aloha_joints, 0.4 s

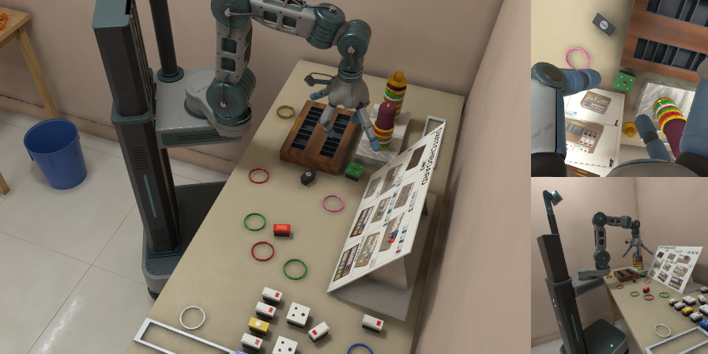R joints 67 -43 -2 110 -1 72 -52, 411 -277 204, 1 0 -100, 88 48 1, 65, tips 0 -42 157, 124 0 138, 0 42 158, -124 0 138. Torso joints 521. Base. Camera 83 -1279 1134, 8 67 -74, 99 -12 0
[1.163, -0.746, -0.042, 1.913, -0.010, 1.264, -0.908, 0.40, 0.000, -0.042, 0.157, 0.124, 0.000, 0.138, 0.000, 0.042, 0.158, -0.124, 0.000, 0.138, 0.521, 0.000, 0.000, 0.000]

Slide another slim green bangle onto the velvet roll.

[1.358, -0.738, -0.110, 2.106, -0.007, 1.149, -1.149, 0.40, 0.000, -0.041, 0.157, 0.124, 0.000, 0.138, 0.000, 0.041, 0.158, -0.124, 0.000, 0.138, 0.521, 0.000, 0.000, 0.000]
